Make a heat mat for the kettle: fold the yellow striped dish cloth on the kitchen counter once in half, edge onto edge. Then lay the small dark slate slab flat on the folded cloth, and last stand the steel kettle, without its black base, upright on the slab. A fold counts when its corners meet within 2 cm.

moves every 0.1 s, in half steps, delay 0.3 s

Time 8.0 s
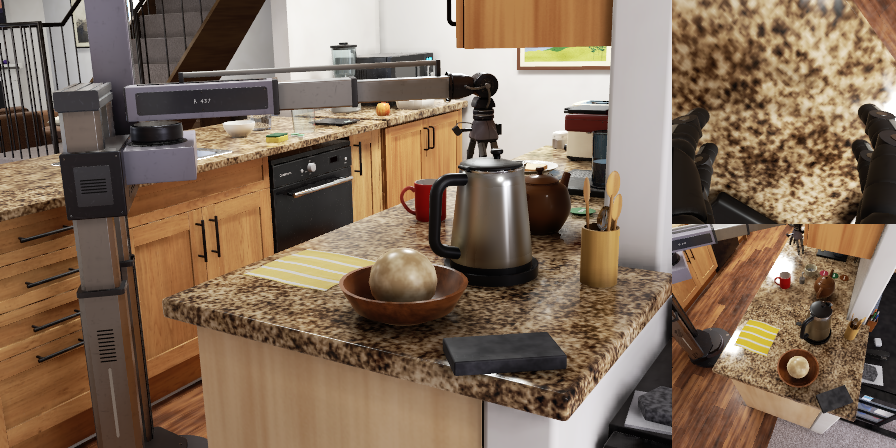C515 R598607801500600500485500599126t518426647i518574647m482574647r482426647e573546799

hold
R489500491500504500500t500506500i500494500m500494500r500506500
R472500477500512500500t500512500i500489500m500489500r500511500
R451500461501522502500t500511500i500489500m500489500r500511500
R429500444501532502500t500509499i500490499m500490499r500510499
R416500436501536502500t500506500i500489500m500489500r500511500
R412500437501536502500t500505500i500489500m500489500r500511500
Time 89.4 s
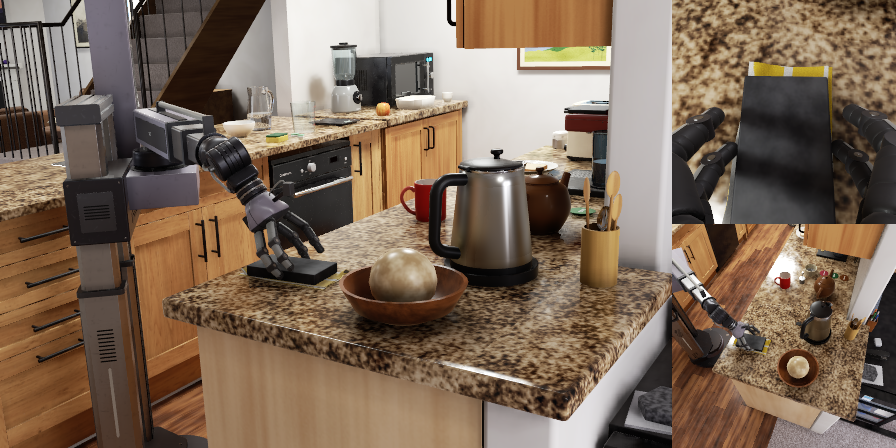C515 R470612617553580472454500411104t518440647i518560647m482553647r482447648e427563657

hold
Rm500501500
Rr500499500
hold
hold
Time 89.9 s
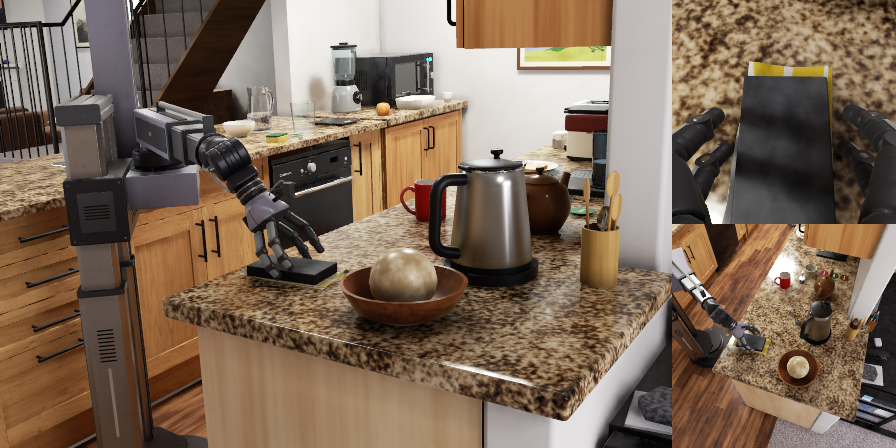C515 R470612617553580472454500411104t518440647i518560647m482560647r482441647e427563657

hold
R500494500e500494500
R500480500e500480500
R500464500e500466500
R500448500e496456501
R500442500e495454504
R500442500e495454504
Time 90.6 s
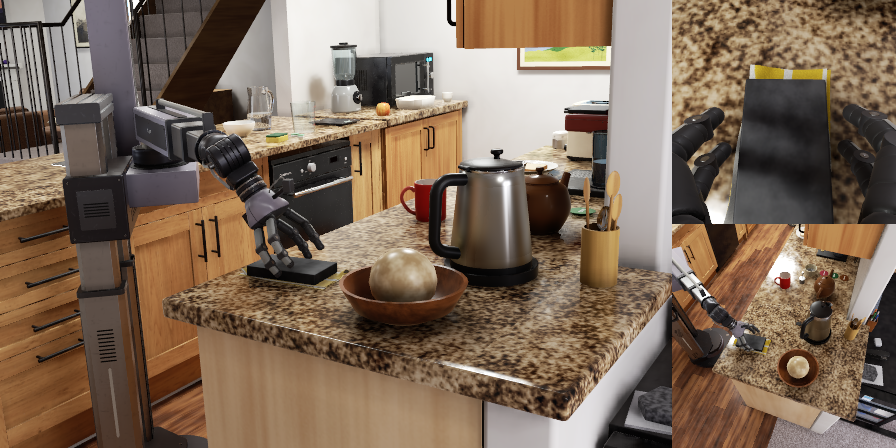C515 R470610617553580472454500411104t518440647i518560647m482560647r482440647e427561657

R500446500e498454501
R500456500e503456497
R500472500e505466496
hold
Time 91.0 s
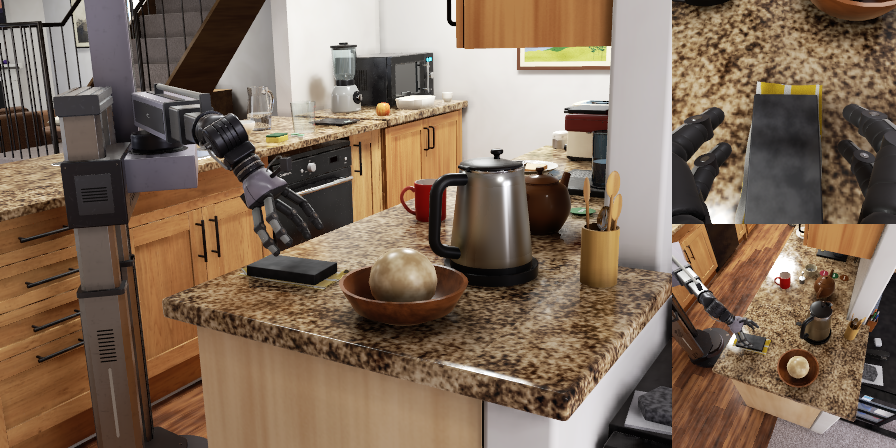C515 R470599617554579471453500411104t518440647i518560647m482560647r482440647e427551658

hold
hold
hold
hold
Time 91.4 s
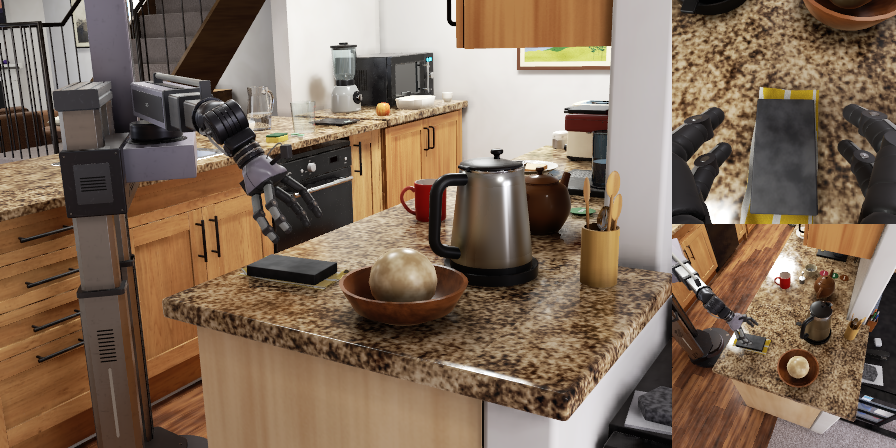C515 R470594617553580472454500411104t518440647i518560647m482560647r482440647e427544657

R517498493499492498500t500506500i500495500m500495500r500505500
R537494483501484496500t500511500i500489500m500490500r500511500
R558492470502474493500t500511500i500489500m500489500r500512500
R572490462502466491500t500507500i500489500m500489500r500512500
R577488458501462489500t500504500i500488500m500489500r500512500
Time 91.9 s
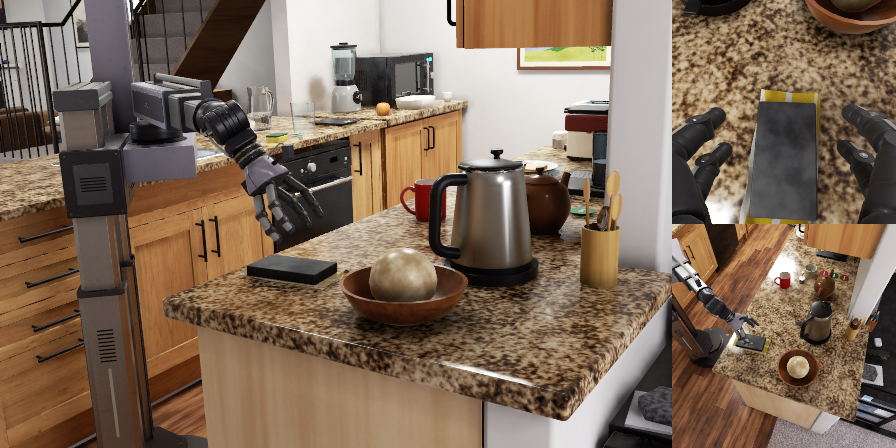C515 R472594617555580474457500410098t518443647i518557647m482557647r482443647e428545656

R577486458501462489500t500504500i500489500m500489500r500505500
R577484456501462489500t500506500i500495500m500495500r500505500
R575484458498464488500t500508500i500497500m500496500r500504500
R575482458498464488500t500499500i500495500m500495500r500505500
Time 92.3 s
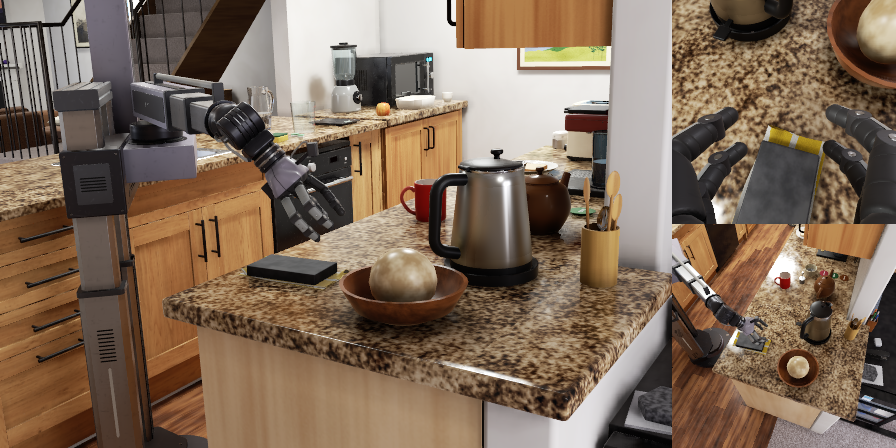C515 R488591609564576489480503402074t518453647i518543647m482543647r482458647e436545641

R574482461500462487500t500510498i500479496m500479496r500522496
R574482461500462487500t500501500i500498500m500498500r500502500
R572482462498464488500t500514498i500489498m500489498r500512498
R564482468498468488500t500499500i500511501m500510501r500490501
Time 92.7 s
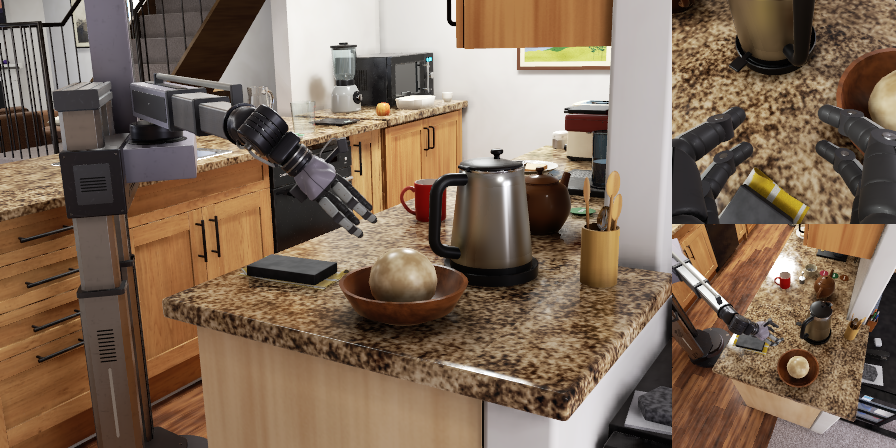C515 R504588601571570507507503400062t518458647i518536647m482536647r482463647e448545622

R553484474499474490500
R538488480500480494500i500510501r500490501
R527492486501486496500t500498501
R516496491501492498500
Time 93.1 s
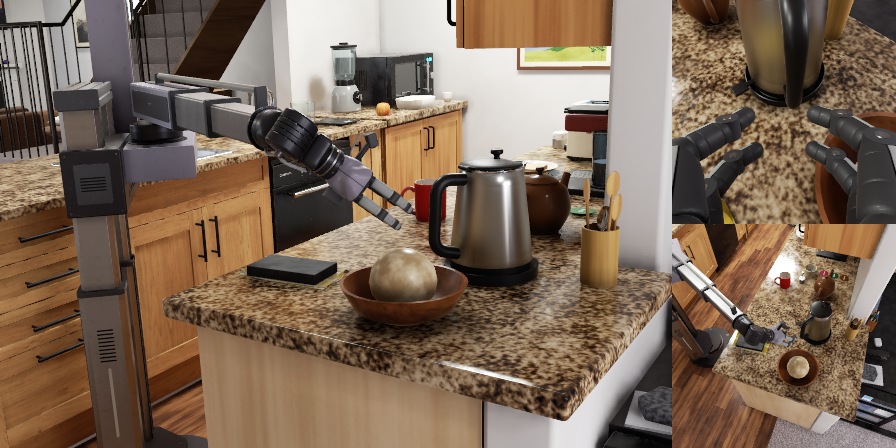C515 R519584594572564525532501405049t518466646i518531646m482531646r482469646e461545602

hold
hold
hold
R509500503
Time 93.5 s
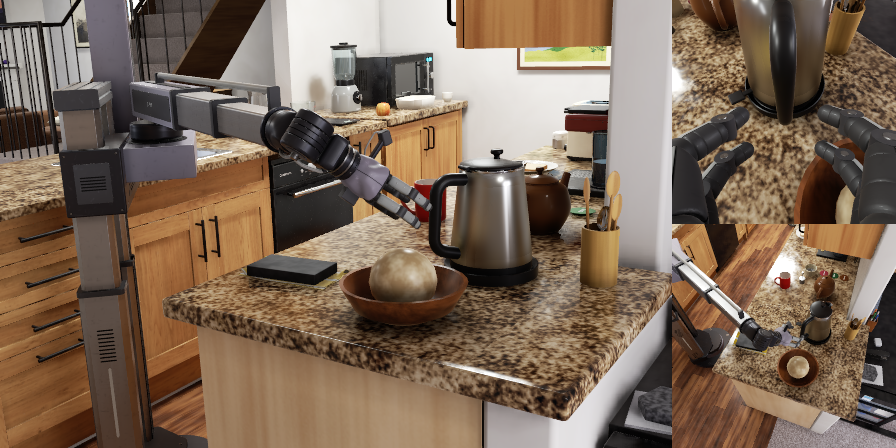C515 R524583592571563532541500409059t518462647i518538646m482537646r482462646e468544594

R519500509
R534500515
R543502518
R543502518
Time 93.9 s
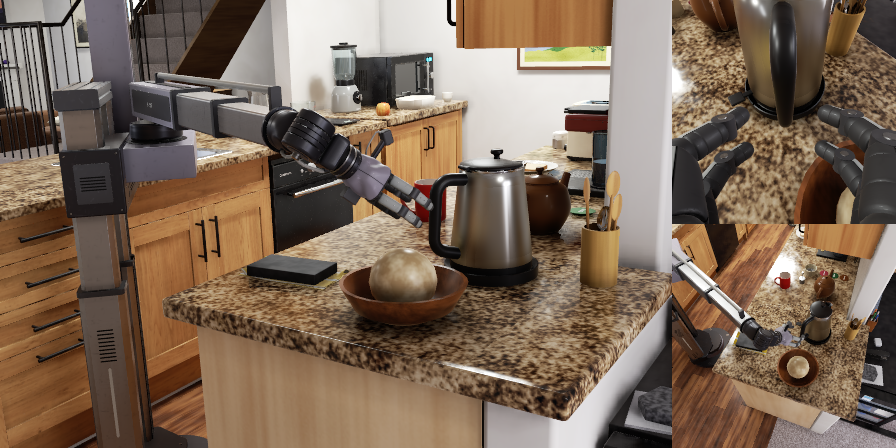C515 R525583592571562532541500409059t518462647i518538646m482537646r482462646e469544595

R534500515
R527500513
R521500508
R511500503
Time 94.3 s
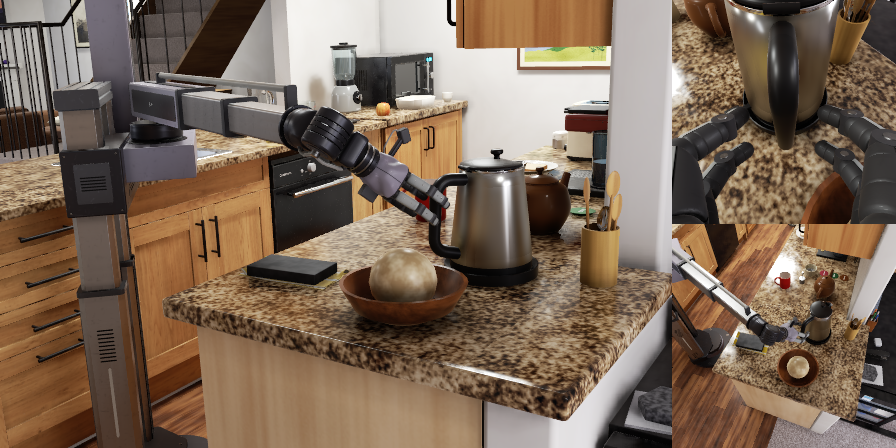C515 R533583596571563532541500409059t518462647i518538646m482537646r482462646e476544598

hold
hold
Rt500503500i500497500m500497500r500503500
Rt500505500i500495500m500495500r500505500
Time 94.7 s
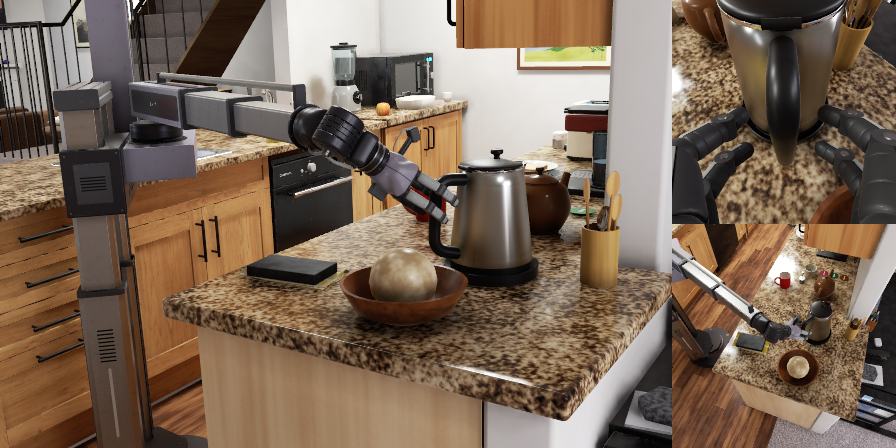C515 R536583597571562532541500409059t518462647i518538646m482537646r482462646e480544599

Rt500505500
Rt500505500i500495500m500495500r500505500
Rt500506500i500495500m500495500r500505500
Rt500506500i500495500m500495500r500505500
Rt500506500i500495500m500495500r500505500
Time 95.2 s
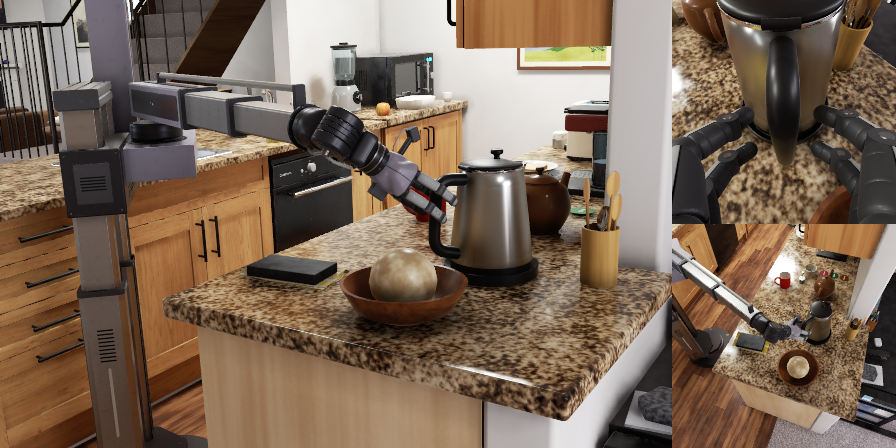C515 R536583597571562532541500409050t518467647i518534647m482533646r482467646e480544599

Rt500506500i500495500m500495500r500505500
Rt500506500i500495500m500495500r500505500
Rt500506500i500495500m500495500r500505500
Rt500506500i500495500m500496500r500505500
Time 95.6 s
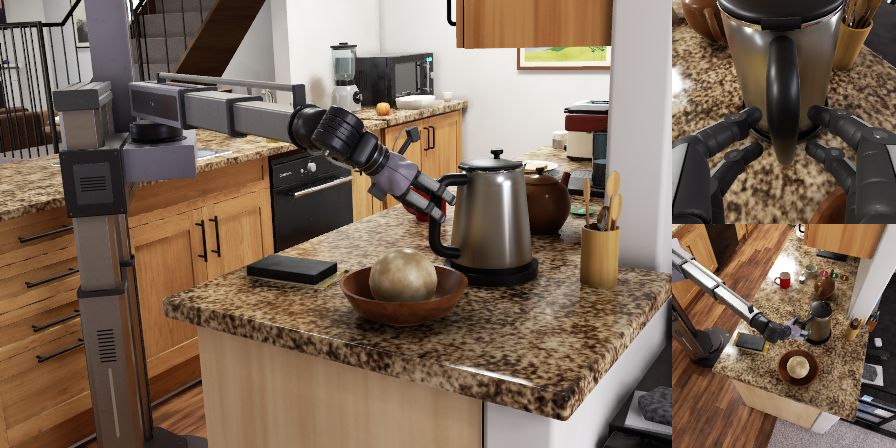C515 R536583597571562532541500409037t518475647i518528647m482527646r482472646e480544599

Rt500506500i500495500m500495500r500505500
Rt500506500i500495500m500496500r500505500
Rt500506500i500495500m500496500r500505500
Rt500506500i500495500m500496500r500505500
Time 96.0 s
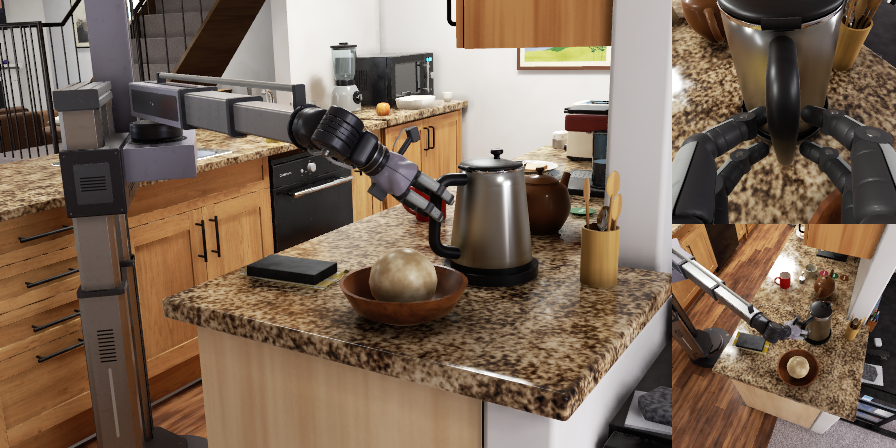C515 R536583597571562532541500409024t518482647i518522647m482522646r482478646e480544599

Rt500506500i500495500m500496500r500505500
Rt500500499i500495500m500501500r500501500
Ri500495500r500499500
Ri500495500
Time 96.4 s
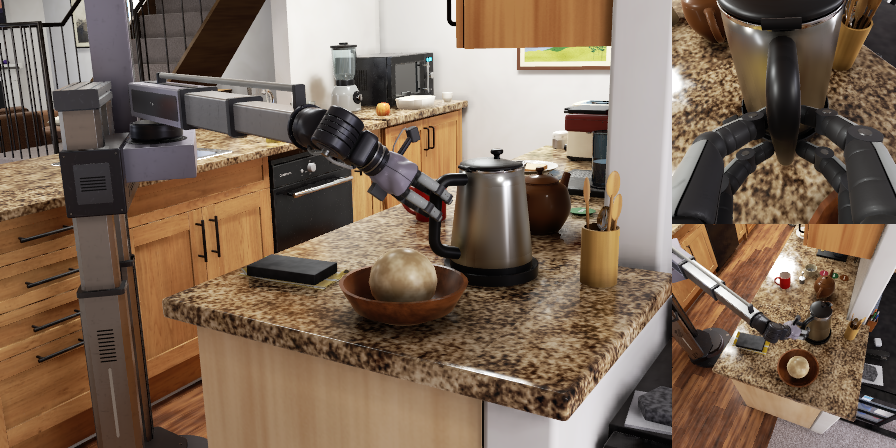C515 R536583597571562532541500409011t518489647i518516647m482518647r482483647e480544599

Ri500495500m500499500
Rt500505498i500493497m500492498r500509497
Rt500513494i500483491m500481493r500520492
Rt500516493i500480489m500478491r500523490
R498500501t500517492i500477487m500475488r500526488
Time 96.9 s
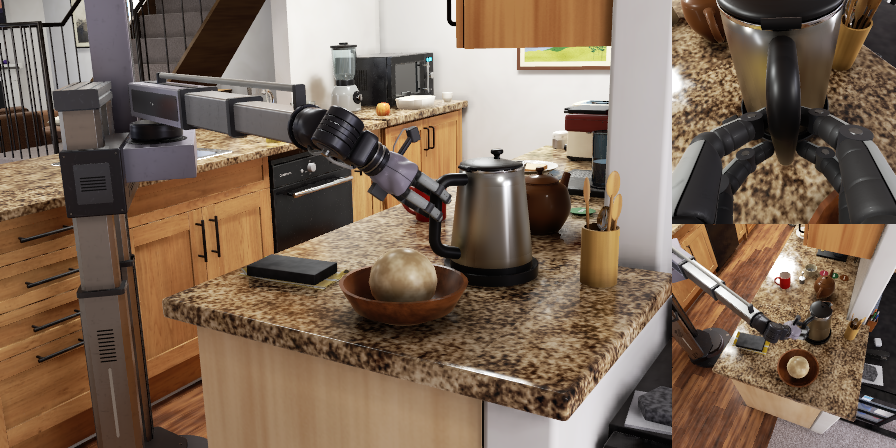C515 R536583597571562532541500409007t518488646i518511647m482519647r482483647e480544599

Rt500518490i500474484m500471485r500529485
Rt500520489i500470481m500466482r500532482
Rt500522487i500467478m500463479r500535479
Rt500524485i500465475m500460475r500538476
